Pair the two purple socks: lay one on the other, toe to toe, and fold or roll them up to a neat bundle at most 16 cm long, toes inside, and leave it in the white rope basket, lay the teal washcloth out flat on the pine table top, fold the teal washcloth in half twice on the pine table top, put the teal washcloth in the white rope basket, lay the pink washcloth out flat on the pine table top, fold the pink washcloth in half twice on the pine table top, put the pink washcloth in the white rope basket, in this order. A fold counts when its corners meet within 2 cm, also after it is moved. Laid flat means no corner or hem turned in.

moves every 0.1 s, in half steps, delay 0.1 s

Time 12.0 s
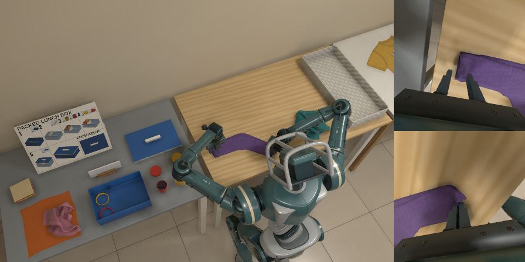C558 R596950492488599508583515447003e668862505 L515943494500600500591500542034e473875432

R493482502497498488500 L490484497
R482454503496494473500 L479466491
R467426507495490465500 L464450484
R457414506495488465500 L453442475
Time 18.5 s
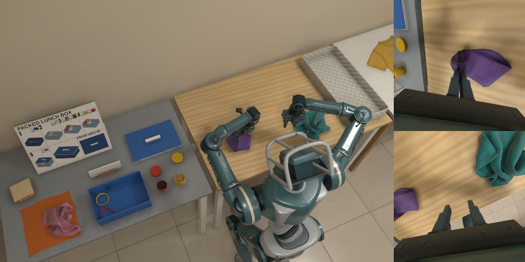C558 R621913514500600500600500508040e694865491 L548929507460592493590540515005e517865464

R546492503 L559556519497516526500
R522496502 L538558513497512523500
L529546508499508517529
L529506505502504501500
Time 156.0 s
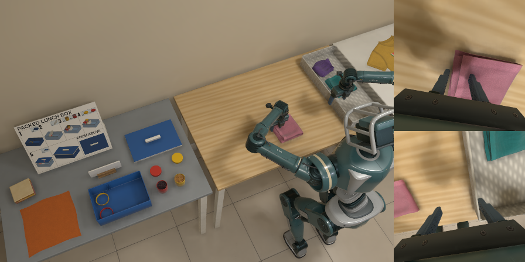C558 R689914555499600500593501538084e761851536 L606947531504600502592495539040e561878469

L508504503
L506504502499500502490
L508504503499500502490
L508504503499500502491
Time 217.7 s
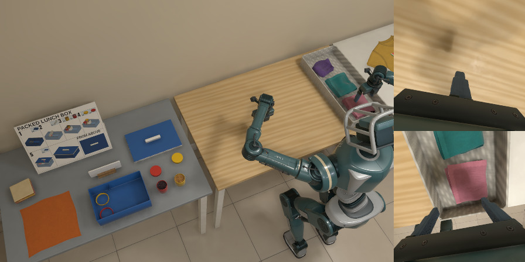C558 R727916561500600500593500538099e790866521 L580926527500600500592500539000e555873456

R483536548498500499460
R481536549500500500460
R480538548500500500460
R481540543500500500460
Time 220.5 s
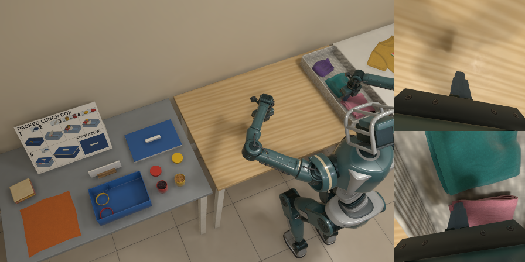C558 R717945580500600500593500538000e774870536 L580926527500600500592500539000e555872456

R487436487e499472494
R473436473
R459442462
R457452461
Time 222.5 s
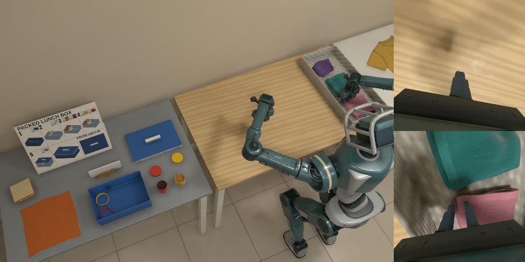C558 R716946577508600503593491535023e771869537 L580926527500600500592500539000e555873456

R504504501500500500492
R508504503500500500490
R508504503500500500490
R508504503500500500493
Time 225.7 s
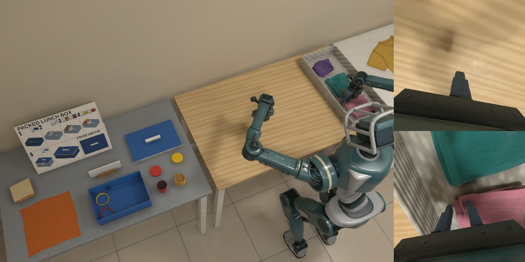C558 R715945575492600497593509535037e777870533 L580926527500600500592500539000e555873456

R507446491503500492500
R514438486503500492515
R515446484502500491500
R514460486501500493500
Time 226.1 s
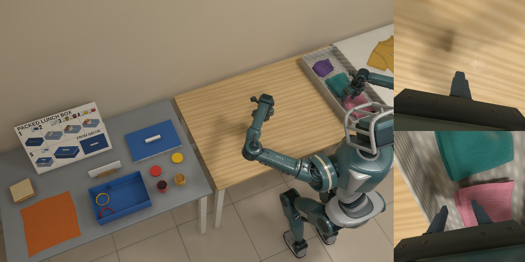C558 R717936573497600499594504534060e779867532 L580926527500600500592500539000e555873456

R509480492501500496500
hold
hold
hold
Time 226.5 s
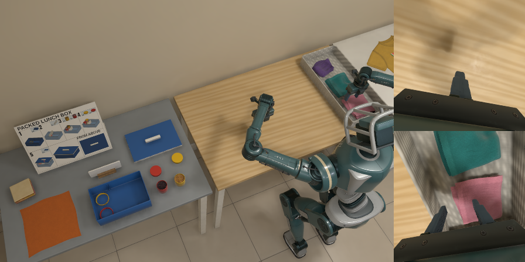C558 R718930572500600500594500534060e780866530 L580926527500600500592500539000e555873456

R500500500
R500502503500500500474
R508512516
R515522532500500500460
R519530541500500500462
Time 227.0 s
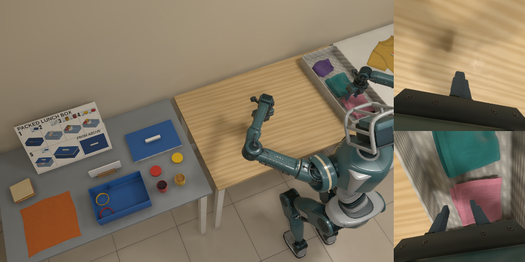C558 R720933575500600500594500534040e779867531 L580926527500600500592500539000e555873456

R516532538500500500466e491506508
R507536526e487504510
R499538514500500500478
R491536505501500498500
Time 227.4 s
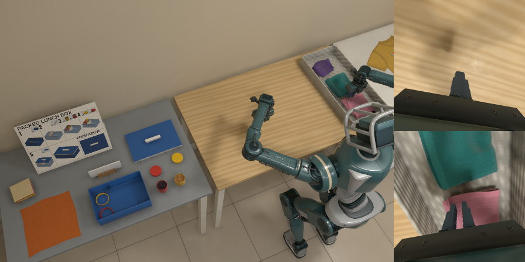C558 R722939580500600499594500535009e778868533 L580926527500600500592500539000e555872456

R484530500502500497500
R478518498504500495500
R475510496502500494500
R477504494503500492500
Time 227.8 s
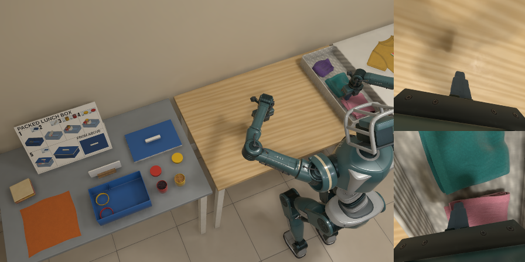C558 R718944580503600501594497534000e773869536 L580926527500600500592500539000e555873456

R478504493503500492500
R479504494503500492500
R482506494503500492500
R488512496502500491500
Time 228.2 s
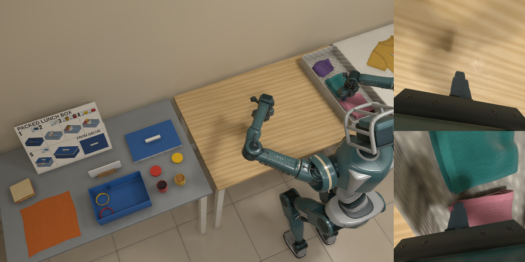C558 R714945579509600504593490534000e768868538 L580926527500600500592500539000e555873456

R492516497502500491500
hold
hold
R500504500
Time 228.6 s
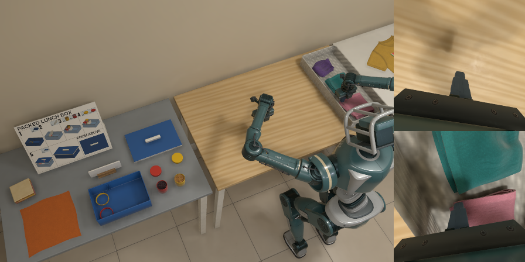C558 R713947579513599505593486534000e766868539 L580926527500600500592500539000e555873456

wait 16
R498486499498500506500
R500466497497500510531
R503446490496500515500
R506436479495500516540e538480474
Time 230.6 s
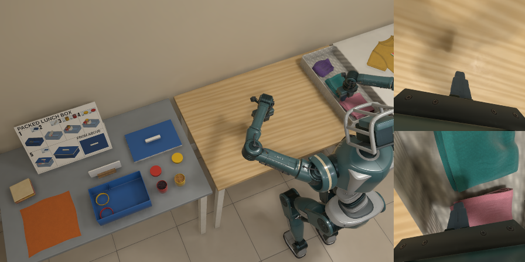C558 R713941578507600503594492535008e770867537 L580926527500600500592500539000e555873456

R507438475494500513540
R509450476495500509540
R506472487496500505534
R501490496499500502500
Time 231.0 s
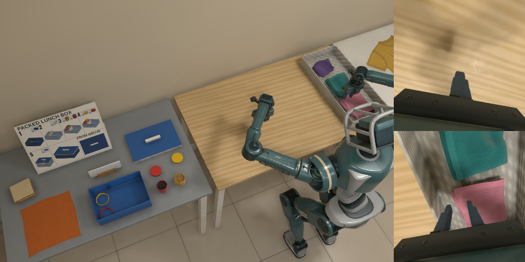C558 R714931574500600500594500535040e775864533 L580926527500600500592500539000e555873456

hold
hold
hold
hold
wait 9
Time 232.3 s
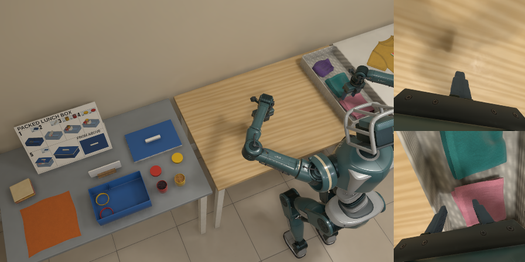C558 R714930573500600500594500535060e776864533 L580926527500600500592500539000e555873456

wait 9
R514514511501510498500
R525526523501518496500
R532536528501520496500
R527536527501518496500
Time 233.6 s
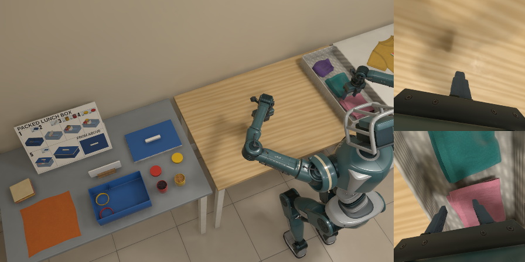C558 R718935577502600500597498525060e776866533 L580926527500600500592500539000e555873456

R516538518502514497500
R504536508501506498500
R499534502
R498530499
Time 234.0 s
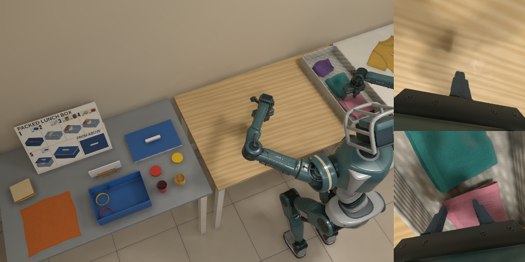C558 R720942579503600500598497519060e775868534 L580926527500600500592500539000e555873456

R498528499
R497524500500500500494
R500516500
R504508501500500500492
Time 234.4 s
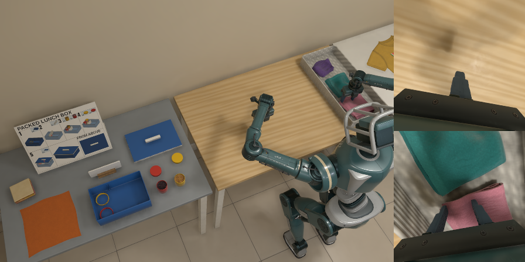C558 R720947579504600501598496519055e775870535 L580926527500600500592500539000e555873456

R507506501
R509506502
hold
hold
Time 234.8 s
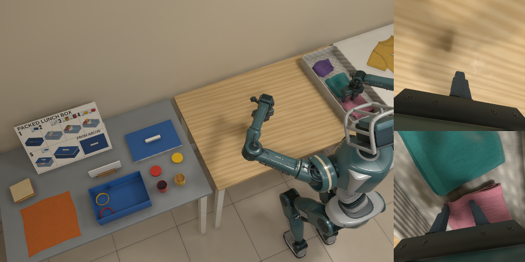C558 R721946580503600501598497520048e775870535 L580926527500600500592500539000e555873455

hold
R503506500500500500506
R498506499500500500512
R496506499
R494506498
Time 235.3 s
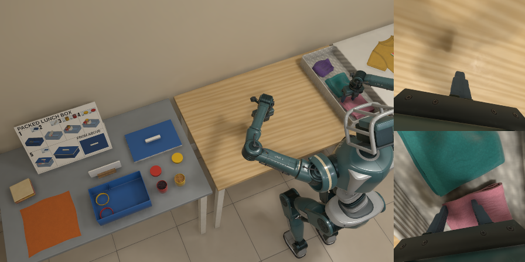C558 R720947579503600501598497519060e775870535 L580926527500600500592500539000e555873456

hold
R498500499
R498482499
R495460496499498502516e506480492
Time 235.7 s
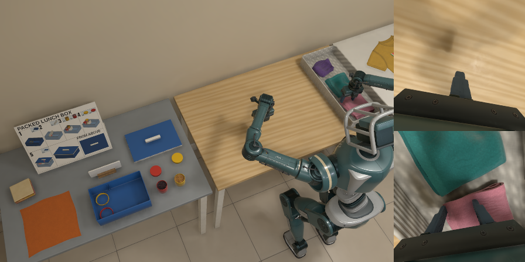C558 R720946579504600501598496519060e775870535 L580926527500600500592500539000e555873456

R484440485499490502500
R471432472499482504530
R463440466499480504500
R467454471499482504500
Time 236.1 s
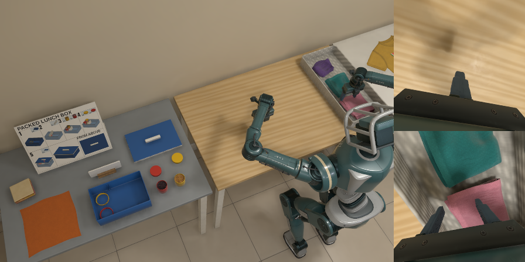C558 R716934576501600501596498528082e775865533 L580926527500600500592500539000e555873456

R479476481498488503500
R492490494
hold
hold
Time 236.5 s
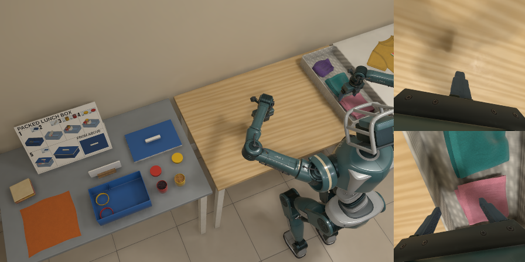C558 R712929572500600500594500534090e775864533 L580926527500600500592500539000e555873456

R507516498501498498471
R512530494501494496460
R516536492502494494460
R514530496502494497460
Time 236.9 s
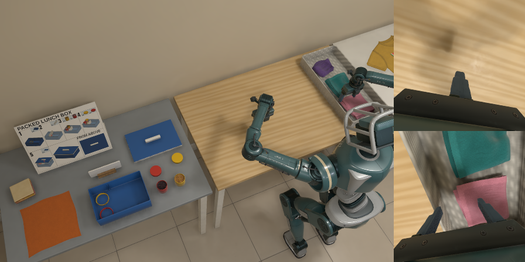C558 R714933572502600500593498537074e776866533 L580926527500600500592500539000e555873456

R510518497501496498464
hold
R500500500
hold
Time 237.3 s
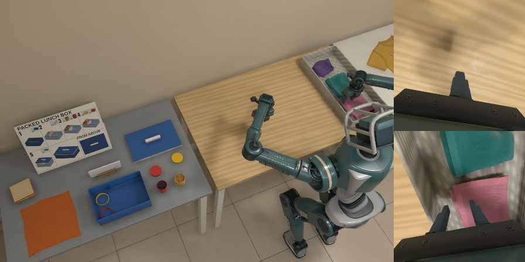C558 R715937571503600501592497539038e777867533 L580926527500600500592500539000e555873456

R500502500500500500497
R500508500
R500516500500500500496
R502520501e495500503
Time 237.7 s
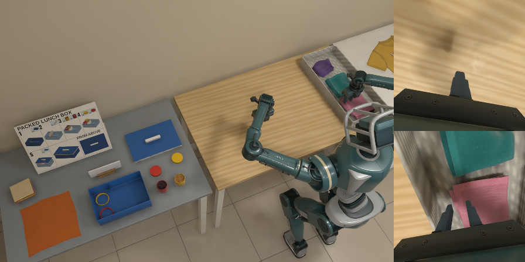C558 R715937571503600501592497539031e777867533 L580926527500600500592500539000e555873456

R502522501500500500497
R500520500
R500522500
R500520500
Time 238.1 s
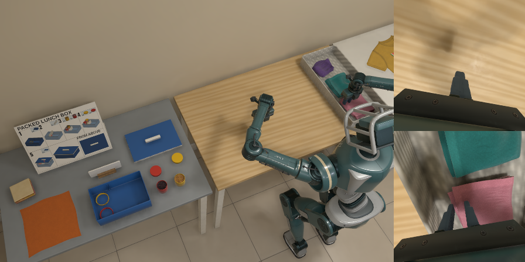C558 R716941571503600501592497539024e776867534 L580926527500600500592500539000e555872456

R500520500
R500518500
R500518500
R500512500
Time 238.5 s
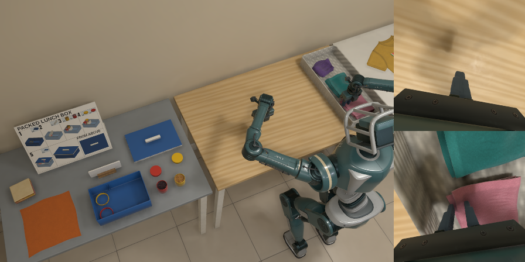C558 R716945571503600501592497539024e776869534 L580926527500600500592500539000e555872456

R500508500
hold
hold
R503506502500500500492
R508506503500500500490
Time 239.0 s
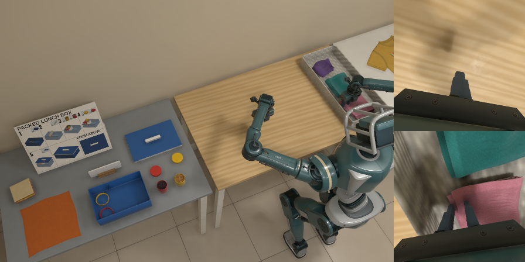C558 R716946571503600502592496539023e775869534 L580926527500600500592500539000e555873456

R508506503499500502490
R508506503499500502492
R509506505500500500495
R512508504
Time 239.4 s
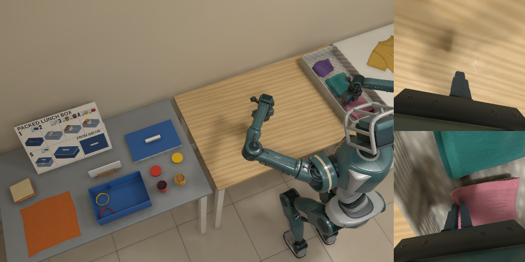C558 R717946572503600501592497539007e776869534 L580926527500600500592500539000e555873456

hold
hold
R506508502
R506508502498502499490
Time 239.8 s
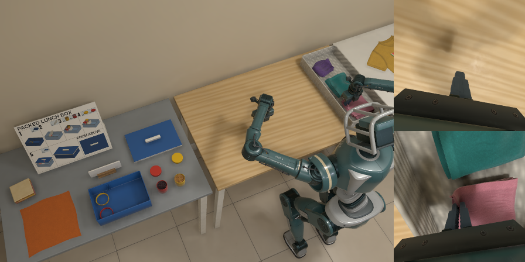C558 R717946572503600502592497539006e777869534 L580926527500600500592500539000e555873456

hold
hold
hold
R506492499499500502500
R507478498
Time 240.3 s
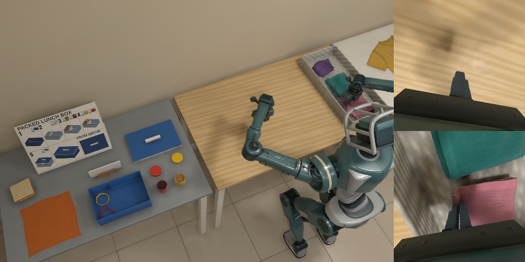C558 R717946572503600501592497538005e777869533 L580926527500600500592500539000e555873456

R505468497498500503500
R502466494499500504500
R500478497
R501492498
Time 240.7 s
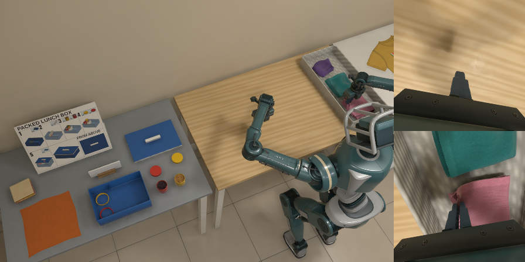C558 R718939571500600501592500538005e780868531 L580926527500600500592500539000e555873456

hold
hold
R499512502
R498522503
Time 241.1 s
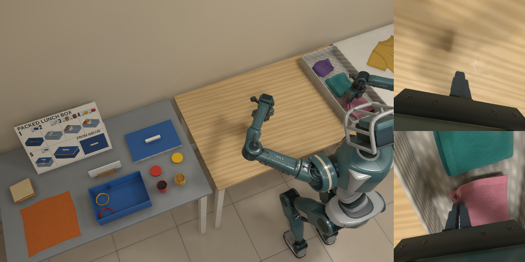C558 R718939571500600500592500538005e780868531 L580926527500600500592500539000e555872456

R498528506
R496524505500500500510e488500508
R494516501
R491504498
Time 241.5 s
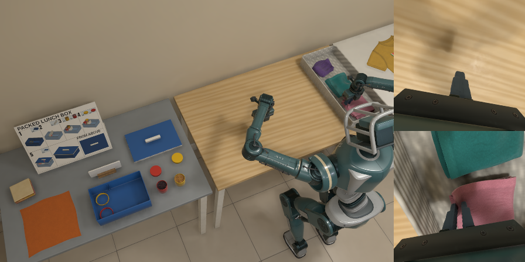C558 R718944572500600500592500538015e778869533 L580926527500600500592500539000e555872456

hold
hold
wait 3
R498498499500500500495
R498496499500500500493
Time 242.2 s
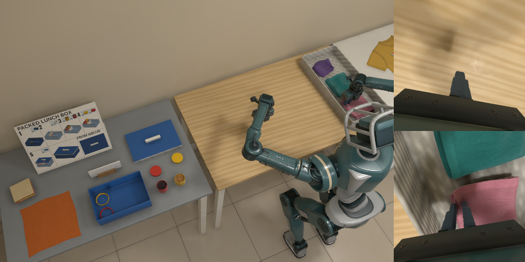C558 R717944572500600500592500538015e777869533 L580926527500600500592500539000e555872456

R498496499500500500494
R498498499
R497500500
hold
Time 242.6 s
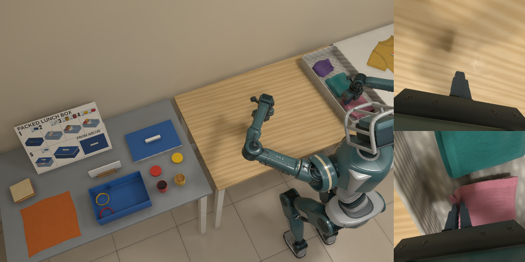C558 R717944572500600500592500538006e777869533 L580926527500600500592500539000e555872456

hold
R500500500500500500490
hold
hold
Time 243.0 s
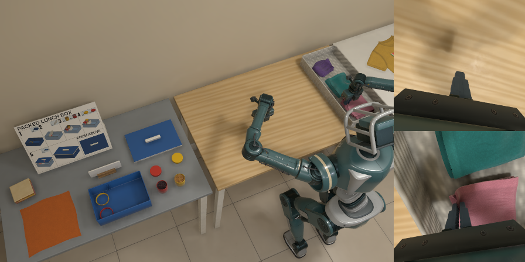C558 R716944572500600500592500538005e777869533 L580926527500600500592500539000e555872456

hold
R501492496
R502482494
R502476494
R501478496
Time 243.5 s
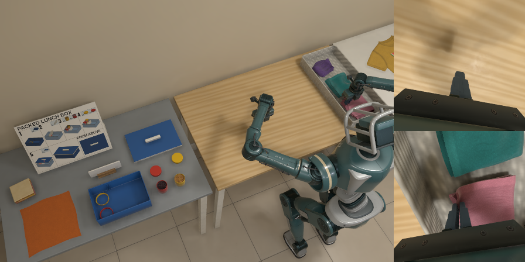C558 R717941571500600500592500538005e778868532 L580926527500600500592500539000e555872456

R500488497
hold
hold
R502512504501500496500
R504524508502500494500
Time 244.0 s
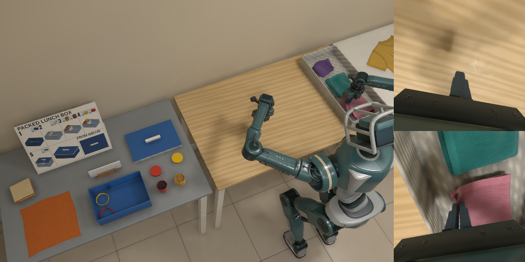C558 R717939570500600500592500538005e779868532 L580926527500600500592500539000e555872456

R505528509503500492500
R505526507503500492500
R502524504503500492500
R499524502503500492510
